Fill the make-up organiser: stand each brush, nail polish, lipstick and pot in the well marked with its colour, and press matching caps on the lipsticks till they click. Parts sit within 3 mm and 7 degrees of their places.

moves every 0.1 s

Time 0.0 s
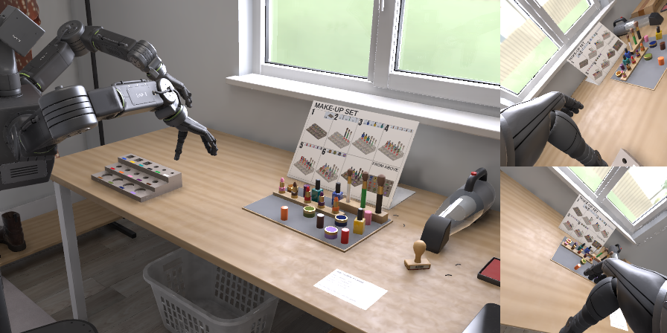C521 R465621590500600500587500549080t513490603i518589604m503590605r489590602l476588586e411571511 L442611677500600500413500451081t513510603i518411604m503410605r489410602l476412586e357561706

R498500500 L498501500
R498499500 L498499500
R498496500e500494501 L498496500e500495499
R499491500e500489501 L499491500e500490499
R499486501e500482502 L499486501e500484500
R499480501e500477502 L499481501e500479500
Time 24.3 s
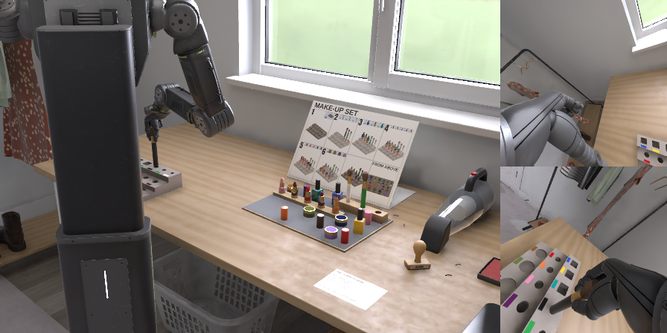C521 R418645700500600500437500577010t512525604i520547606m505548605r492536547l482535543e475605619 L381539710500600500512500401081t513510603i518411604m503410605r489410602l476412586e319488639

R499505499
R499506499
R499507498
R499507498
R499507498
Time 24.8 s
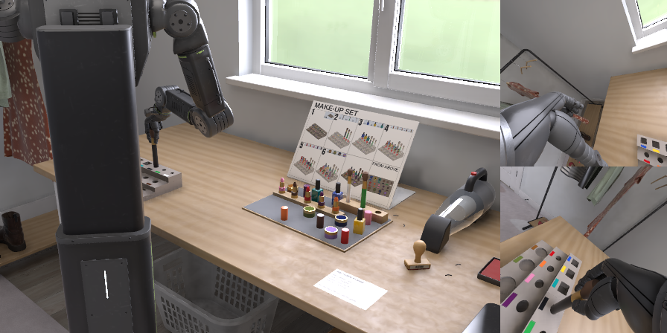C521 R418647700500600500437500577010t512525604i520547606m505548605r492536547l482535543e475605619 L381539710500600500512500401081t513510603i518411604m503410605r489410602l476412586e319488639

R499507498
R499507498t503511497
R499507498
R499507498
R498506498
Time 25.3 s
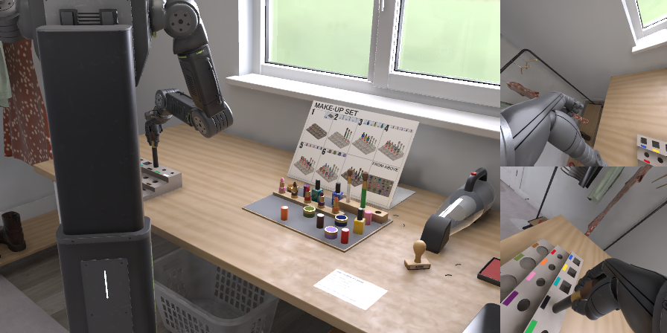C521 R418650700500600500437500577010t512525604i520547606m505548605r492536547l482535543e474605619 L381539710500600500512500401081t513510603i518411604m503410605r489410602l476412586e319488639

R498506498
R499505498
hold
hold
hold
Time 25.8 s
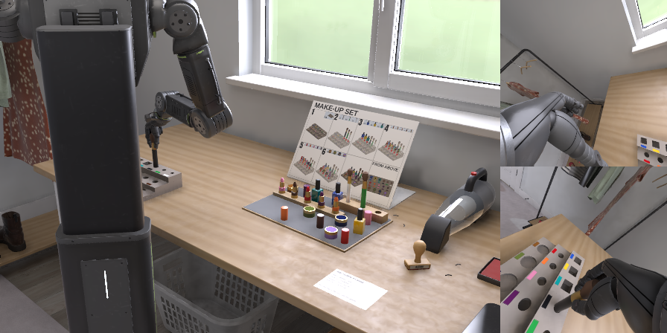C521 R418652700500600500437500577010t513525604i520547606m505548605r492536547l482535543e474605619 L381539710500600500512500401081t513510603i518411604m503410605r489410602l476412586e319488639

Rt502510498i498492497
R499501499t501505499i499496499m500499500
R498502499t500500499i500501500m500501500
Rt500499500
Rt500499500i500501500m500502500
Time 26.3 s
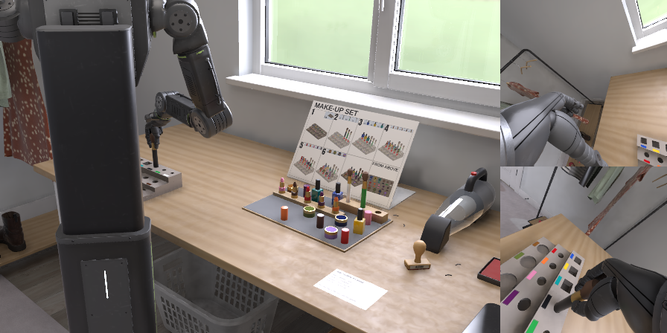C521 R418652700500600500437500577012t512524604i520549606m505549605r492536547l482535543e474605619 L381539710500600500512500401081t513510603i518411604m503410605r489410602l476412586e319488639

R499501498t500498500i500502500m500503500
Rt500497500i500504500m500504500
Rt500492500i500512500m500510500r500499503l500499501
Rt500490500i500514500m500513500l500498504
Rt501494500m500510500r500498504l500499503
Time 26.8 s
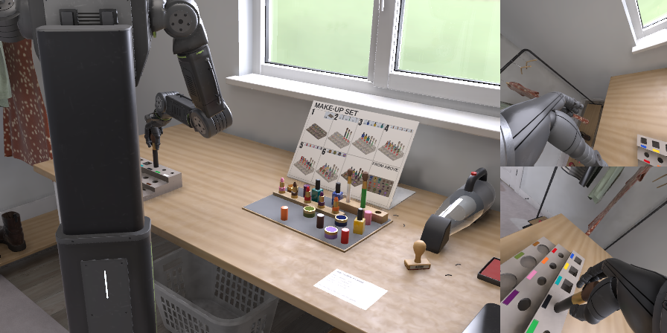C521 R418652700500600500437500577026t512518605i520557606m505557605r492535549l482535543e474605619 L381539710500600500512500401081t513510603i518411604m503410605r489410602l476412586e319488639

Ri500505499r500499505l501499505
Rt500501500
R499499498t500501500
R499490498r500500502l500500501
R499479497l500500501
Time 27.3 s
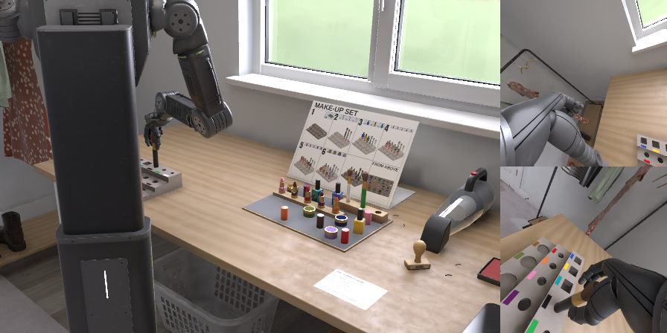C521 R418652700500600500437500577037t513514604i520564605m505564605r492534554l482533549e474605619 L381539710500600500512500401081t513510603i518411604m503410605r489410602l476412586e319488639

R499467498
R500460497
R507461495
R517466491500501500500e516494503
R533473486499503500500
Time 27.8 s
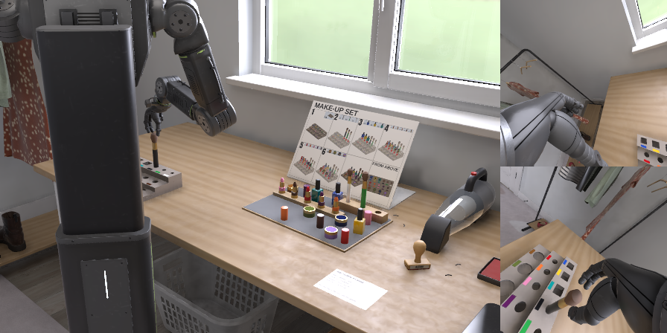C521 R420638699500600500437499578037t513515604i520564605m505564605r492534556l482533550e478604619 L381539710500600500512500401081t513510603i518411604m503410605r489410602l476412586e319488639

R547479480499506500500
R559485476500508500500
R566489473500510499500
R569493471500511499500
R571496470500511499500
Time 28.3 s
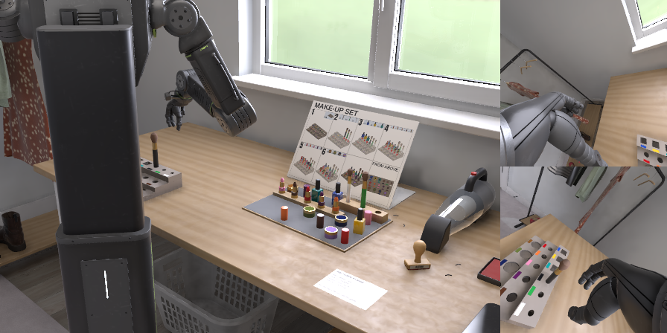C521 R442631691499600500445499584037t513515604i520564605m505564605r492534556l482533550e493600607 L382539710500600500512500401081t513510603i518411604m503410605r489410602l476412586e319488639

R571499470500512499500e541475459
R572501471500513499500e536474458
R572503470499514499500
R572504470499515499500
R572505470500515499500
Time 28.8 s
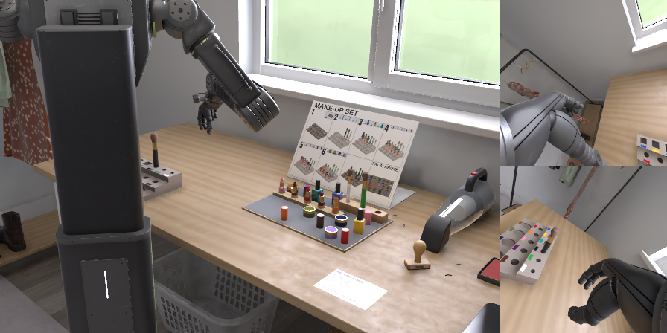C521 R469631680499600500460500592037t513515604i520564605m505564605r492534556l482533550e506590588 L381539710500600500512500401081t513510603i518411604m503410605r489410602l476412586e319488639

R572506470500515499500
R573507470500516499500
R573508470500516499500
R573509470500516499500
R573510469500516499500e504483480
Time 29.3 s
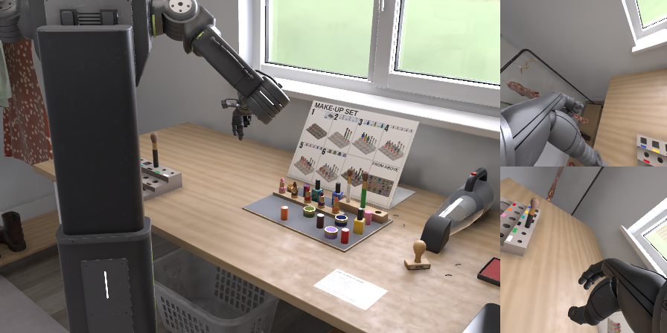C521 R494633671499600500478500597037t513515604i520564605m505564605r492534556l482533550e510580571 L381539710500600500512500401081t513510603i518411604m503410605r489410602l476412586e318488639

R573510469500516499500
R573510469500516499500
R573510469500516499500
R573510469500516499500
R572510469500515499500
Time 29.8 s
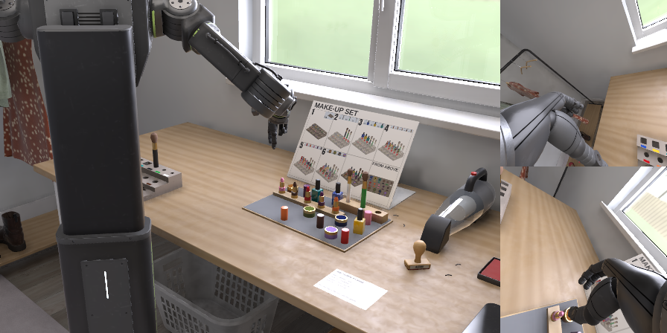C521 R525637659499600500500500600037t513515604i520564605m505564605r492534556l482533550e510573562 L381539710500600500512500401081t513510603i518411604m503410605r489410602l476412586e318488639

R572510469500514499500
R572509469500514499500
R572509468500513499500
R572509468500512499500
R571508469500511499500
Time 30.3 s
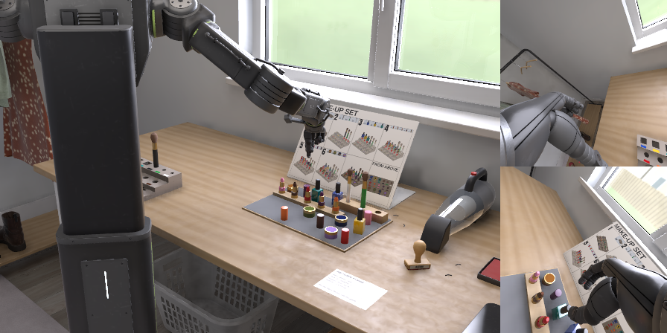C521 R553641648499600500517500599037t513515604i520564605m505564605r492534556l482533550e512571562 L381539710500600500512500401081t513510603i518411604m503410605r489410602l476412586e318488639

R568508470500510499500
R564507471500508499500
R555507475
R543506479
R526505486
